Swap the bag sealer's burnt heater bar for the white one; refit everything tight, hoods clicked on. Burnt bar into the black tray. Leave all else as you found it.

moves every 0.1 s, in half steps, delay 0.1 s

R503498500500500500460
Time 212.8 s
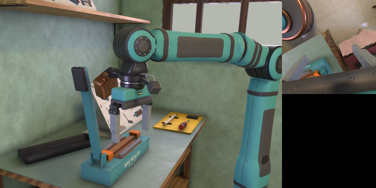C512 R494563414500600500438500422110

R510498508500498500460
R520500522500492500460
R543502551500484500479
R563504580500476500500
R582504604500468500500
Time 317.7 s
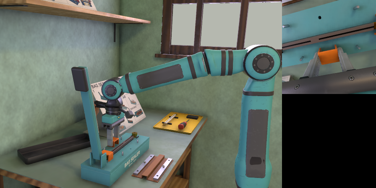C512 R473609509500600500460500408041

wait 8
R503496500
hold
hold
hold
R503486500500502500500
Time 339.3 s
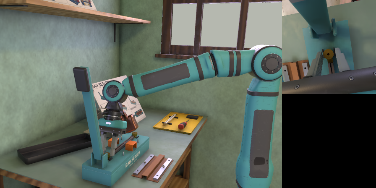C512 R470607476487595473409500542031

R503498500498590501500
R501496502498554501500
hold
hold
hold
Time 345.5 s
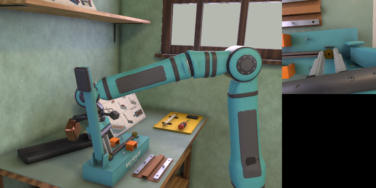C512 R471606476531595493477501403022

R500498500501622502500
R503496500501628502500
R503496500501628502500
R503496500501628502500
R502498499498628501500
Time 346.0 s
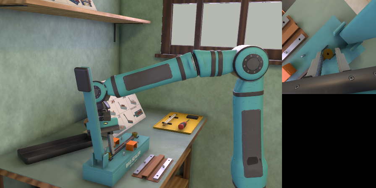C512 R471607476516595474414501449031

R502496499498628501500
R501498502500626503500
R501496502501624502500
R503496500501618502500
R503496500500612500500
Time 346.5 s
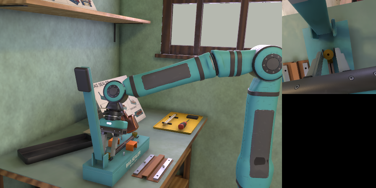C512 R471607476487595473409500542031

R503498500498588501500
R501498502498552501500
hold
hold
hold
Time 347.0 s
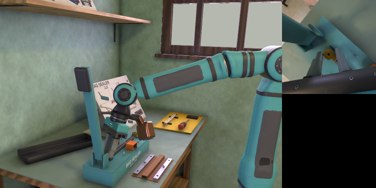C512 R471607476474595484447500585031

R503496498500464500469
R503496498502428499500
R503498498502396499500
R504498499500384500500
R503498500500378500500
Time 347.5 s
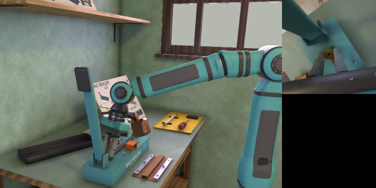C512 R471606476481595477422500563023

R503498500500376500500
R502498499501374502500
R500498500500372503500
R500498500500372503500
R500498500498372501500
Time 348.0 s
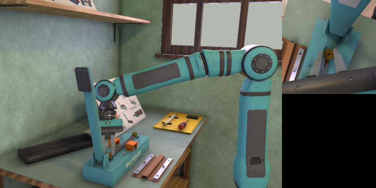C512 R471606475506595471402501482022

R500498500498372501500
R500500500498372501500
R498500501498396501500
R497500500498438501500
hold
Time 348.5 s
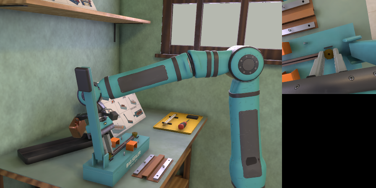C512 R472606476529595489460502408022

hold
hold
R497500500501542504510
R497500500501586504509
R500498500501622502500
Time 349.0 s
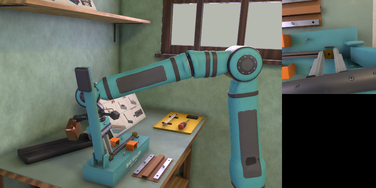C512 R471606476530595492473500404032

R504496499500628500500
R504496499500630500500
R503496500501628502500
R502496499501628502500
R500496500500628503500
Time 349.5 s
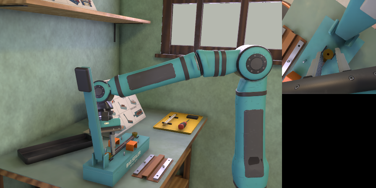C512 R471607475511595471406501467031

R501498502500626503500
R501498502500624503500
R503498500500618500500
R502496499500612500500
R503498500500588500500
